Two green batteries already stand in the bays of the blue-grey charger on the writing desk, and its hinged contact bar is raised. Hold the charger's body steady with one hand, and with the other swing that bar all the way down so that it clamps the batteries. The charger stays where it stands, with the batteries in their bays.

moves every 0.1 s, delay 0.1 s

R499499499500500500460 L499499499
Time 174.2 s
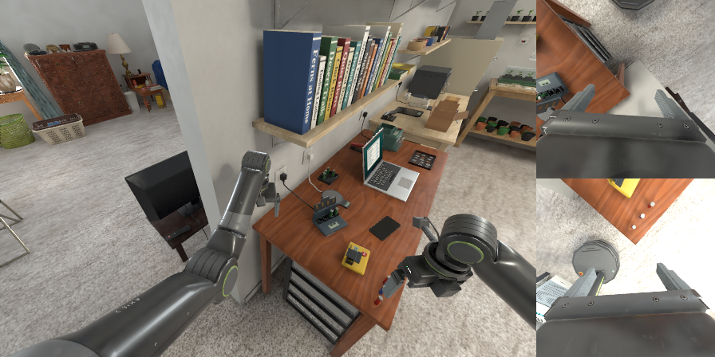C540 R584629298500600500600500506110e629603248 L491635362500600500400500493110e469605297

R499498505502500500460 L501499500501497498500
R499497515504499501460 L505498502503493496500
R500496525506499501500 L509497504504489494500
R501494531507498501460 L511496506504486492500
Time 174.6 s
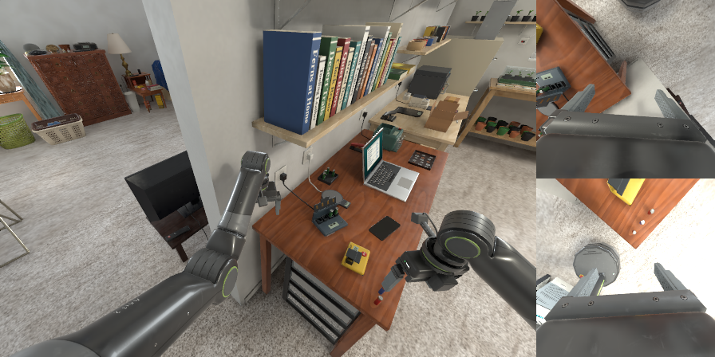C540 R584629303499600504600501507094e629603250 L493635363504600503401504486110e469606297

R501493533507498501460 L512495506503485491500
R502492533507498501460 L512494506503484491500
R503491533507498500460 L512494505502484490500
R502491532507498500460 L512493504502485490500
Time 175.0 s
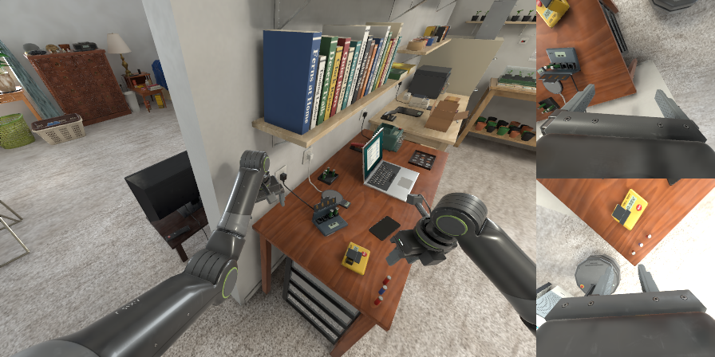C540 R586626318497599514599501510037e626605257 L498633366516598510408518464110e469606296

R502490532507498499470 L511492505502485490500
R503489532507498499500 L512492504501486489500
R503488531507497499500 L511492504500486489500
R503488531506497499500 L511492504500485489500
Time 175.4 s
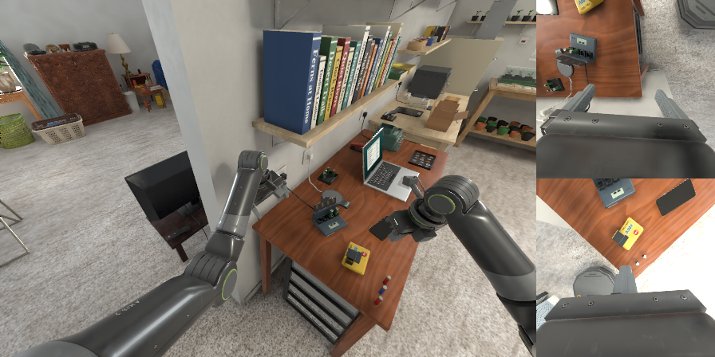C540 R587622333497597523599500514000e622606266 L504630369528595516423532445110e468607296

R503487531506497499500 L511491504499486489500
R502486530506497498500 L511490504498487489500
R502486530506497498500 L511489504498486489500
R502485530505497498500 L510489503498486488500
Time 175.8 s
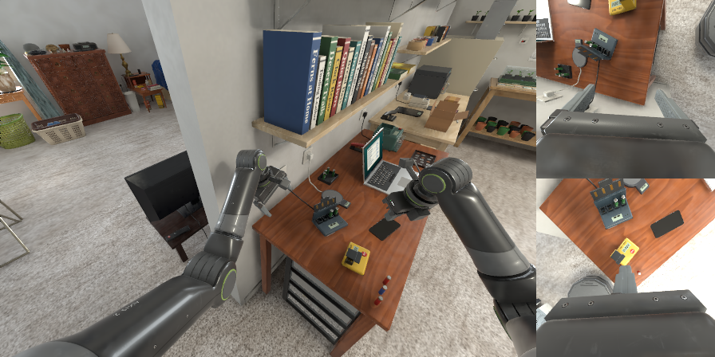C540 R589617347498595531598496518000e618605275 L509626371539589521443542429110e468607296

R502484529505497498500 L510489502498487488500
R501484529505497497500 L510488502497487488500
R501483529504497497500 L510487502496488488500
R500482528504496497500 L509487503496488488500
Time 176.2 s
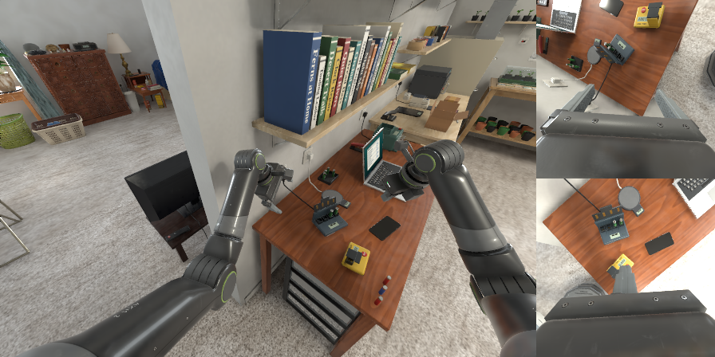C540 R590610361499593537597492523000e613603285 L514621373550582527468547418110e468608295

R499482528504496497500 L509487503496488487500
R499482527503496496500 L509487501495488487500
R498480526503495496500 L508486501495489487500
R497479526503494496500 L508486501495489487500
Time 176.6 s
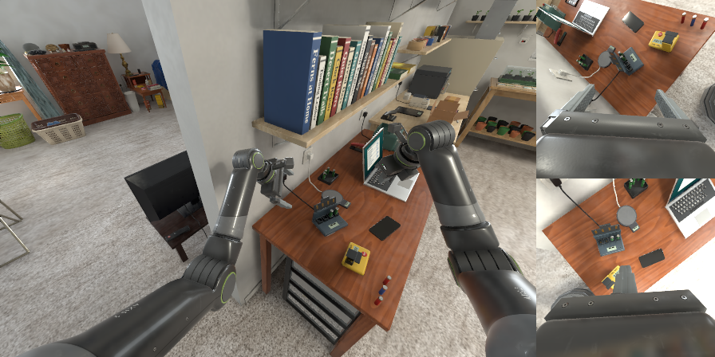C540 R590603374501591541595486529000e606599295 L519616375560574531492544411110e468608294

R496479525502494495500 L507485501494489487500
R495479524501494495500 L507485500493490487500
R493477523501494495500 L506485500493490486500
R491476522501493494500 L506485501493490486500
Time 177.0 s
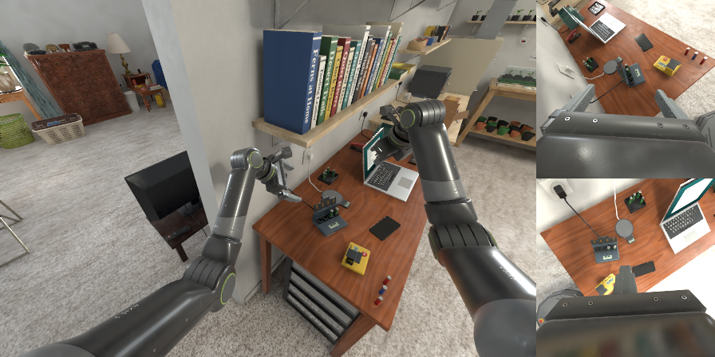C540 R589594385503590543590479538000e599592305 L522609376568564535516534407110e468609294

R490476521501493494500 L506484500493491487500
R489476520500493494500 L506484499493492487500
R488475518499492494500 L505484499492492486500
R486474516499491493500 L504483499491492486500
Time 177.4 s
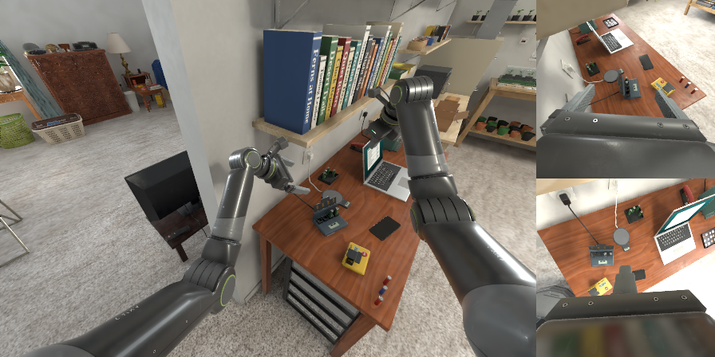C540 R585584395506590544583472548000e590583315 L526603376575554538534518408110e468610293

R487476512500492494500 L503485500493493487500
R489481509500494495500 L503488499494495490500
R493488504499496497500 L502492498496497494500
R496494500 L501495499499499497500
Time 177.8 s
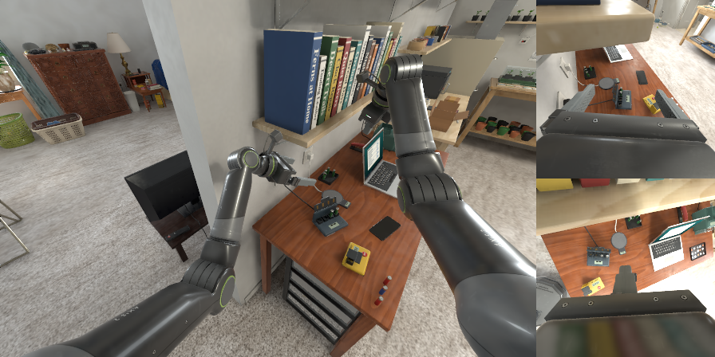C540 R580575401508590543575466557000e582573321 L527597376580545540544501410110e468610293

R499498499
L499499498
hold
hold
hold
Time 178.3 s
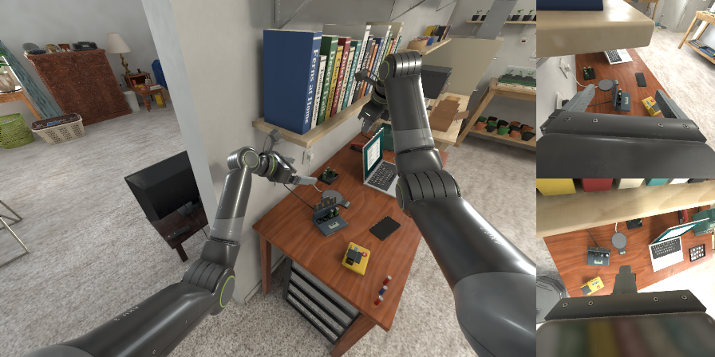C540 R580574401508590543574466558000e580571322 L528597377580544540545500411110e467610293

R498498496 L498499497
R497498496 L497498497
L498498497
L499499498
hold
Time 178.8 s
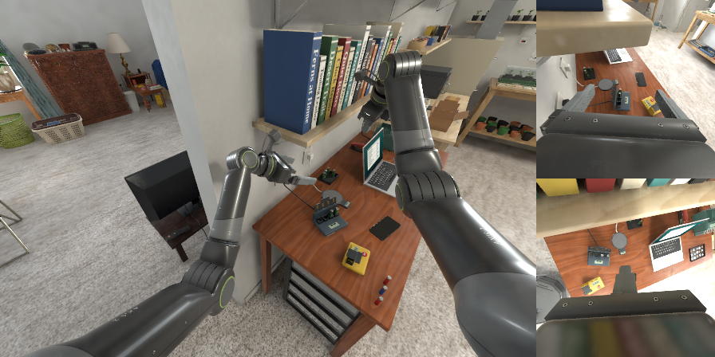C540 R579574401508590543574466558000e580572322 L527597376580544540545500411110e467610293

hold
R499500498 L499500498
R499503498e498503501 L499503498e498502503
R499507498e498507501 L499507499e498506503
R499510499e498511501 L499511499e498510503
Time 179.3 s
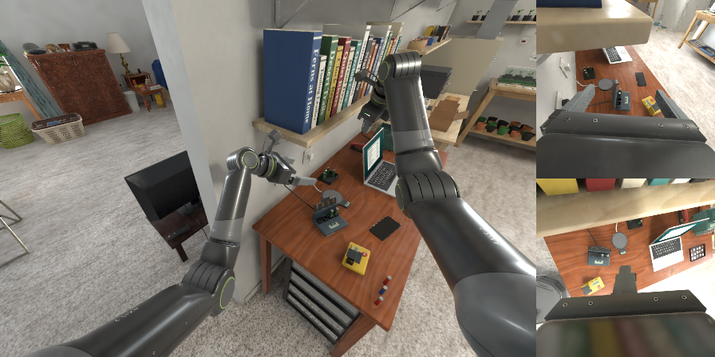C540 R579574401508590543574466558000e580572322 L527597376580544540545500411110e467611293

R499514499e498514501 L499514499e498513503
R499517498e498518501 L499517498e498517503
R499520498e498521501 L499520498e498519502
R499523498e498523500 L499524498e498520501
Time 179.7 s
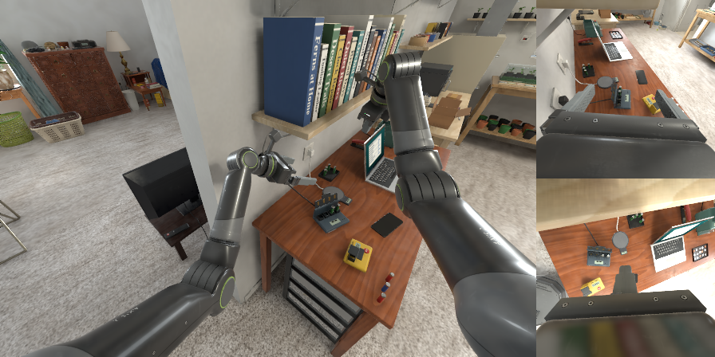C540 R579574401508590543574466558000e580572322 L527597376580544540545500411110e467610293

R499524498e498523500 L499524499e498520501
R499522499e498521500 L499522499e498519502
R499519499e498519501 L499520498e498518502
R498518498e498518501 L499519498e498518502
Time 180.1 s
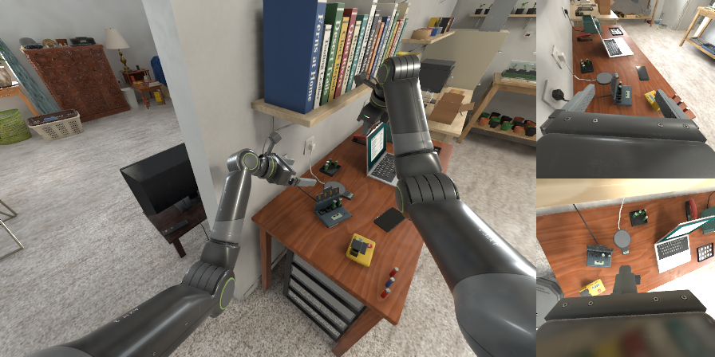C540 R579576401508590543574466558000e581573321 L527598376580544540545500411110e467611292

R498518498e498519501 L499519498e499518502
R499517498e498518501 L499518498e498518503
R499518498e498519501 L499519499e498518503
R499518499e498519501 L499518499e498518503
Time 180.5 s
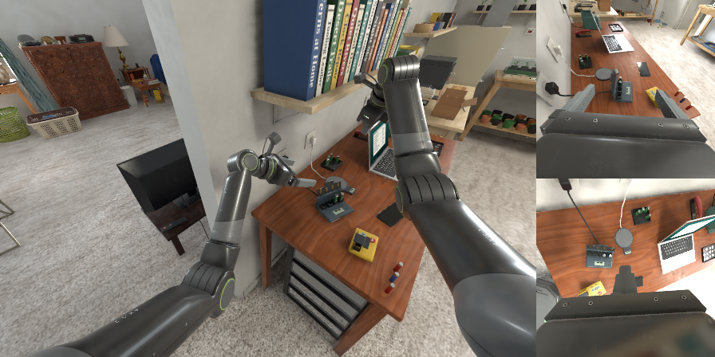C540 R579576401508590543574466558000e580573322 L527599376580544540545500411110e467611292

R499519499e498520501 L499519498e498519503
R499520498e498521501 L499520498e499520502
R499521498e498522500 L499521499e498520502
R499520499e498520501 L499520499e498519502
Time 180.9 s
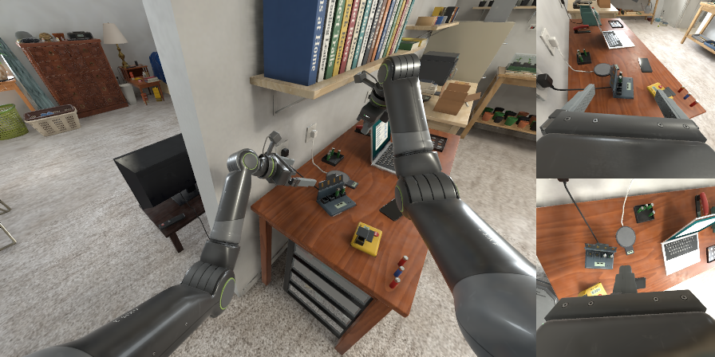C540 R579575401508590543574466558000e580573322 L527598376580544540545500411110e467611292

R499520499e498520501 L499520499e498519502
R499519498e498520501 L499519498e499519502
R499520498e498521501 L499520498e499519502
R499520498e498521500 L499521499e499519502
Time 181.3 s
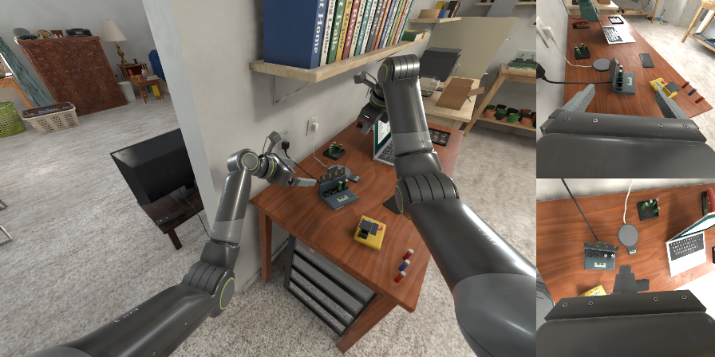C540 R579576401508590543574466558000e580573322 L527598376580544540545500411110e467611292

R499519499e498520501 L499520499e499519502
R499519499e498519501 L499519499e499519502
R499519499e498520501 L499519498e499519502
R499520498e498521501 L499520498e499519502
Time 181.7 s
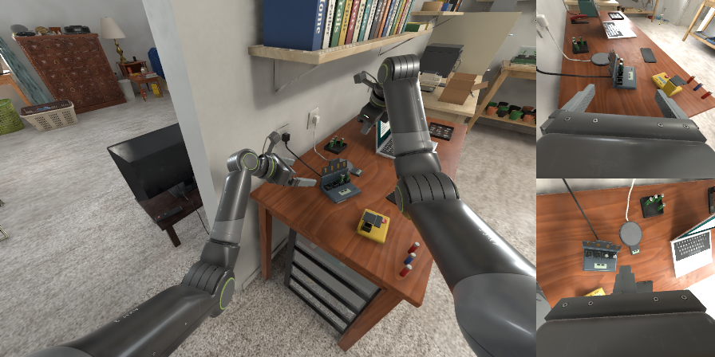C540 R579576401508590543574466558000e580573322 L527598376580544540545500411110e467611292

R499519498e498520501 L499519499e499519502
R499519498e498520501 L499520499e499519502
R499520499e498520501 L499520499e499519502
R500519499e498520501 L499520499e499519502
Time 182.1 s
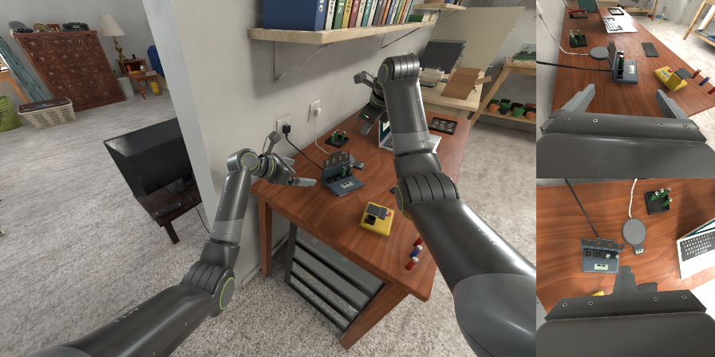C540 R579576401508590543574466558000e580573322 L527598376580544540545500411110e467611293

R499519499e498520501 L499519499e499519502
R499518498e498520501 L499519498e499519502
R499519498e498520501 L499519498e499519502
R500518499e498519501 L500518499e499518502
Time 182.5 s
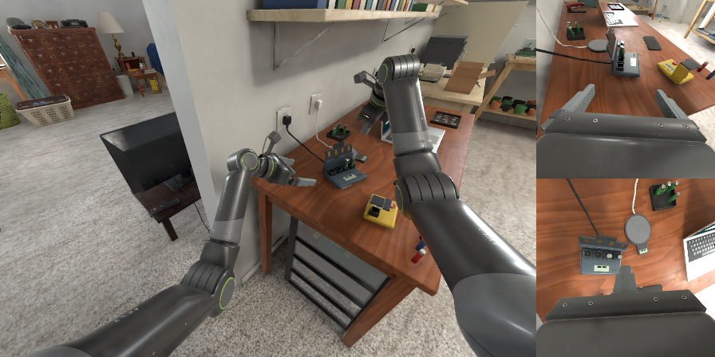C540 R579575401508590543574466558000e580573322 L527598376580544540545500411110e467611293

R499515499e498517501 L500515499e499517503
R499511499e498514502 L499512499e499515504
R499508498 L499508499e499509503
R499504498 L499503499e499503502
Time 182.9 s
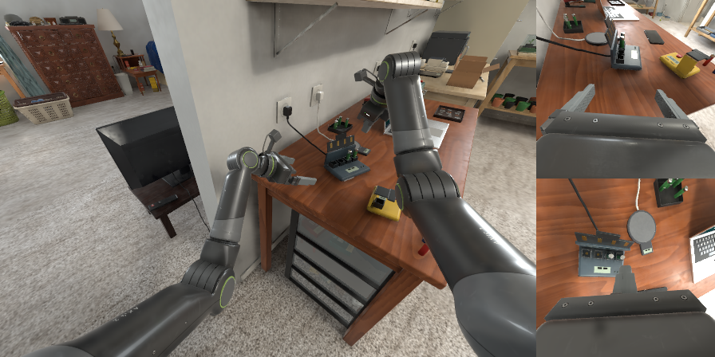C540 R579574401508590543574466558000e580571322 L527597376580544540545500411110e467610293

hold
hold
hold
R492498506501500499500 L516504507
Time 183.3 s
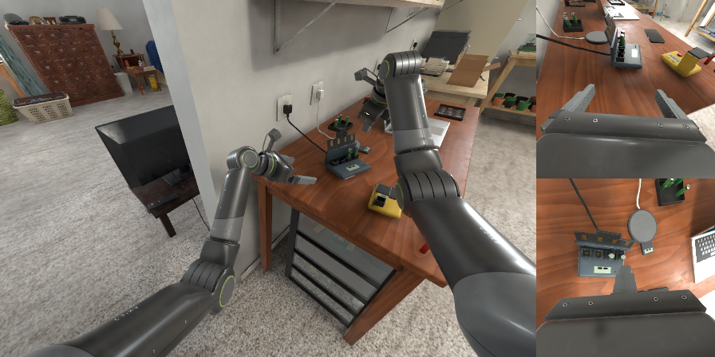C540 R579574401508590543574466558000e580572322 L527597376580544540545500411110e467610293

R485497513 L532508516
R482496515 L537509519500499500500
R483496514 L535509518
R484495513 L528506513
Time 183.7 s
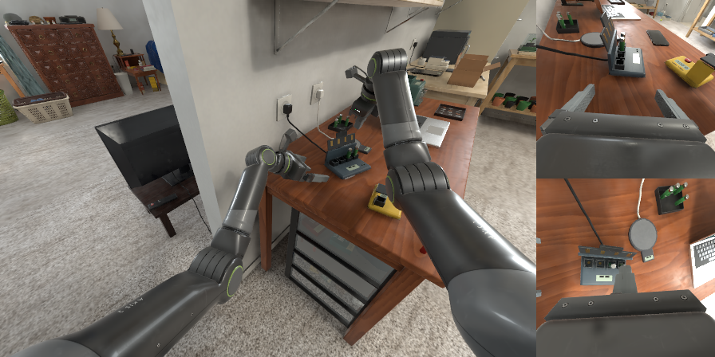C540 R573573407509590543574465557000e575568324 L541600383580544541545500411110e472604296

R485495511 L519504508
R489496507 L510502504
R495498502 L504500502
R498499500 L501499500
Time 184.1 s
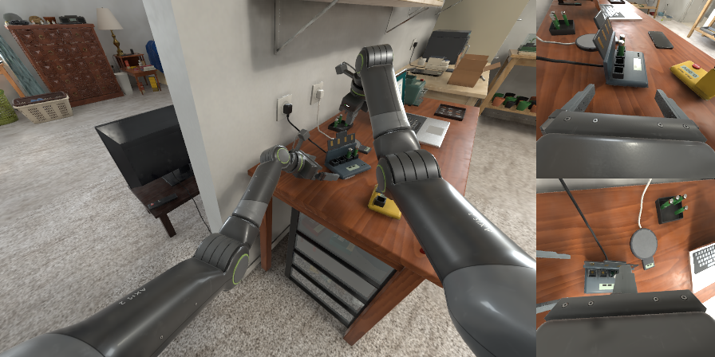C540 R568572412509590543574465557000e569562326 L548602387580544541545500411110e475597300

hold
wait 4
R500499498
hold
R500499499
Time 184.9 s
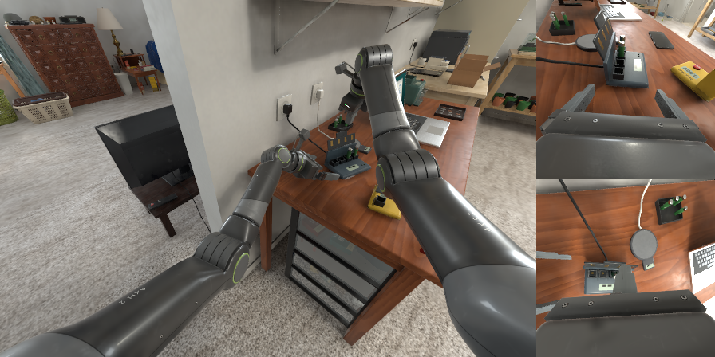C540 R568572412509590543574465557000e568562326 L548602388580544541546500411110e475596300

hold
hold
hold
L509504502
L518508505
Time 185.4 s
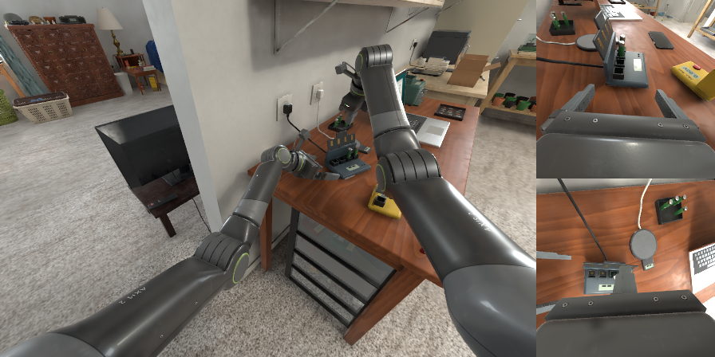C540 R568572412509590543574465557000e568562326 L548602388580544541546500411110e475596300

L521509507
L519509507
R499499498 L515507506
L509505504
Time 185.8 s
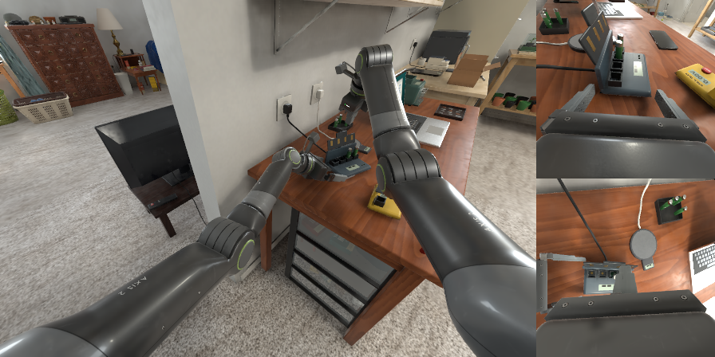C540 R568572412509590543574465557000e568562326 L557607391580544541545500411110e479587304

L503502501
hold
hold
L497498496500500500495
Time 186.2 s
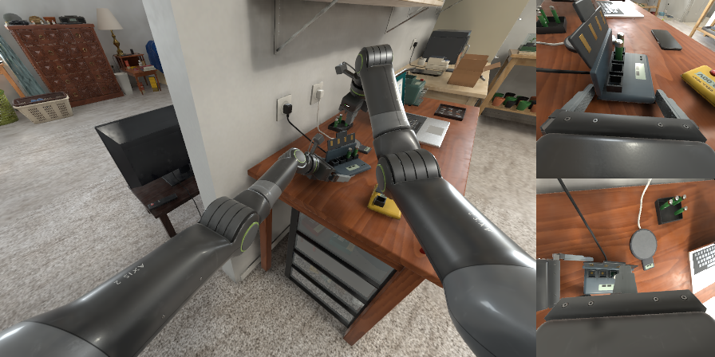C540 R568572412509590543574465557000e568562326 L561608393580544541546500411110e481577306

hold
hold
hold
L498498496500500500495
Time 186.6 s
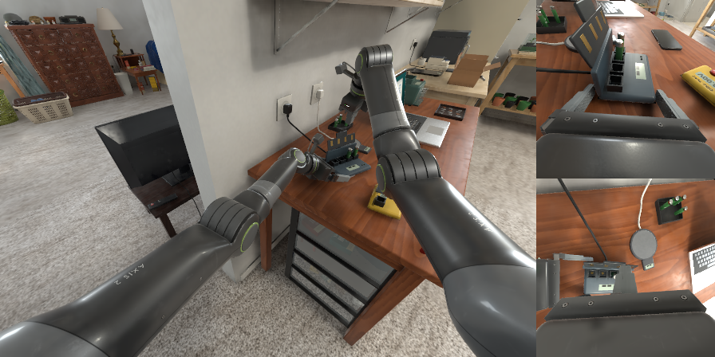C540 R568572412509590543574465557000e568562326 L560608393580544541546500411108e480578306

L498498496500500500495
L498498497500500500495
hold
L498498496500499500495
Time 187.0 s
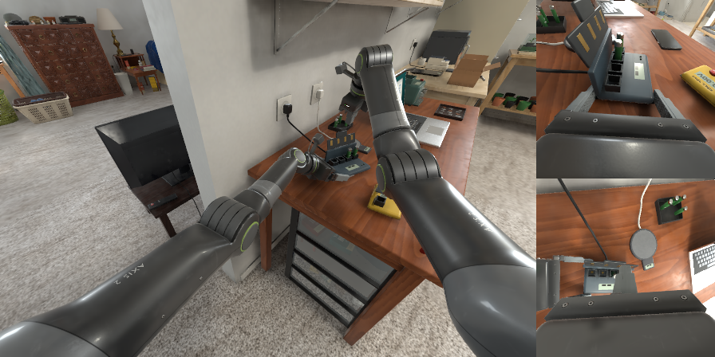C540 R568572412509590543574465557000e568562327 L561608393580544541545500411101e481577307

hold
hold
hold
hold
R495505506
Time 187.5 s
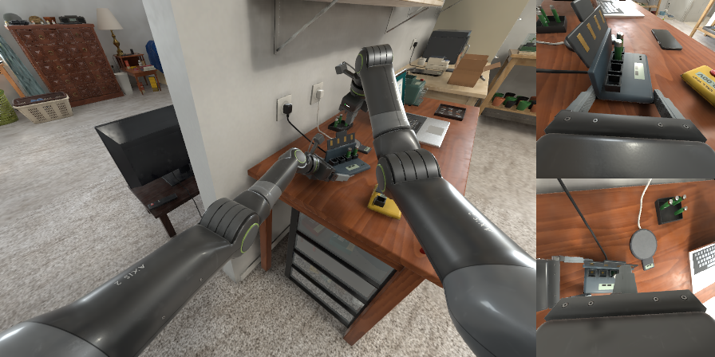C540 R568572412509590543574465557000e568562326 L561608393580544541546500411100e481578306

R492512515
R491516518 L497498497
R493516516500500500500
R496517512
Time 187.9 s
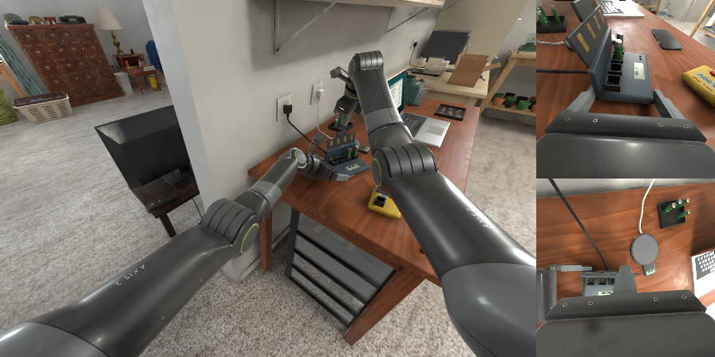C540 R566577418509590543574465557000e564558327 L561608393580544541546500411100e481578306

R498516506
R502509496
R506502486
R508497480
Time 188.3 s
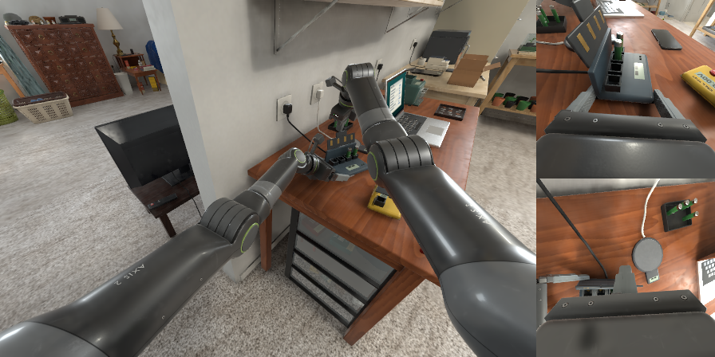C540 R566583421509590543574465558000e563557327 L561608393580544541546500411100e481578306

R508497479
R509502479
R509507480
R508512482
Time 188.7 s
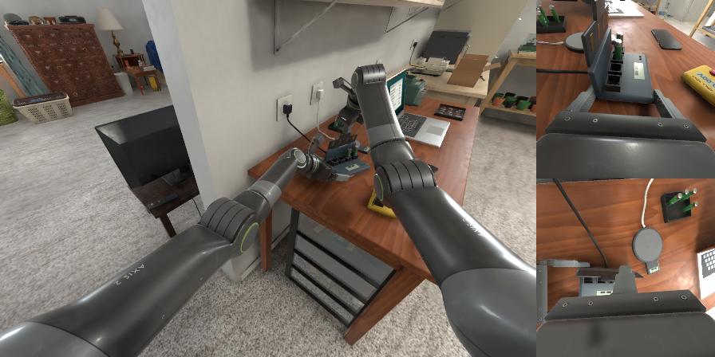C540 R570582413509590544574465557000e569569325 L560609393580544541546500411100e480578306

R506514485
R504515488
R503516492
R501515496
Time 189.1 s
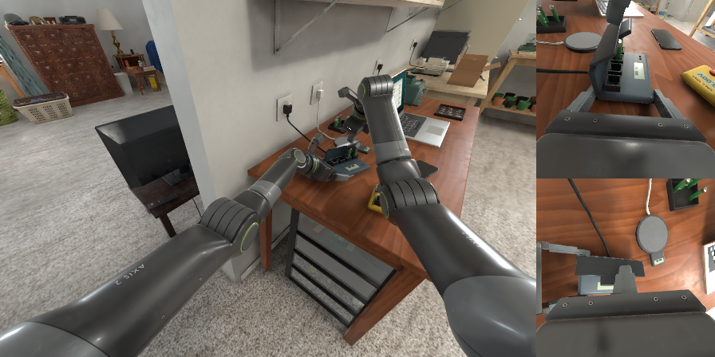C540 R573588407509590544574465557000e574578322 L560609393580544541546500411100e480578306

R500512498
R499506499 L498498497
R499505499
hold
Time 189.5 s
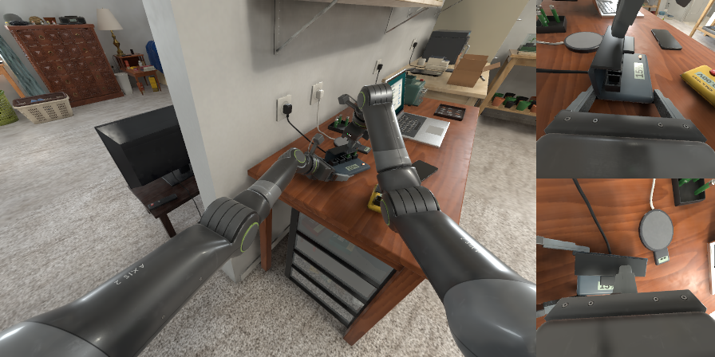C540 R573592406509590544574465557000e575582321 L560609393580544541546500411100e480578307

hold
R499495498 L498498497500500500510
R499483497499500500540
R500470495500500500540
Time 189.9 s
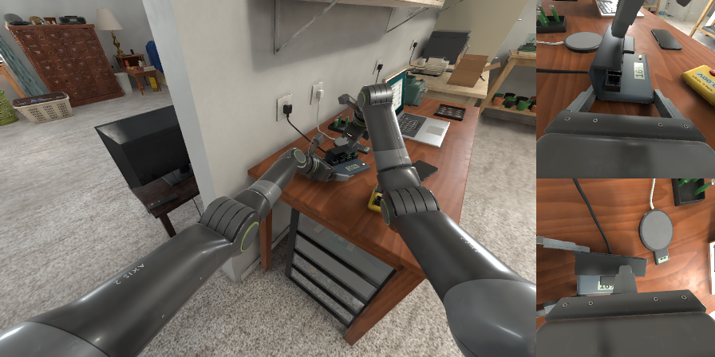C540 R573591406509590543574465557000e575581321 L561609393580544541545500411100e481577307

R501462493500500500540
R503459491500500500540 L498498496
R504461490500500500540 L497497495
R503468491500500500540 L491494492
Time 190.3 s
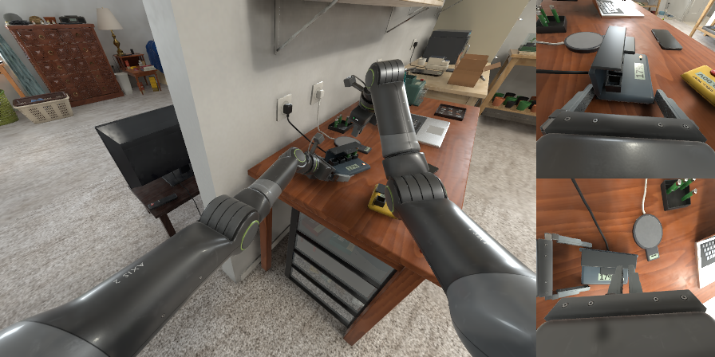C540 R574576403509590543574465557016e576573323 L561608393580544541546500411110e481577307

R502477493500500500540 L484490488
R500487496500500500540 L476485485
R499495498500500500540 L472481484
R499499499500500500536 L471480484
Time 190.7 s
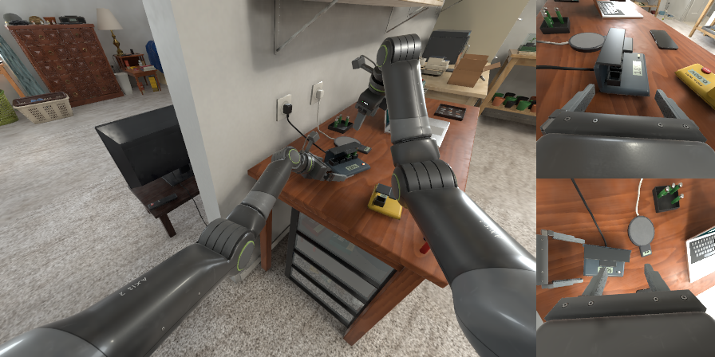C540 R575566401509590543574465558074e577566324 L554605390580545541546500411110e478591302

L472480484
L477483487
L483487490
L491492494
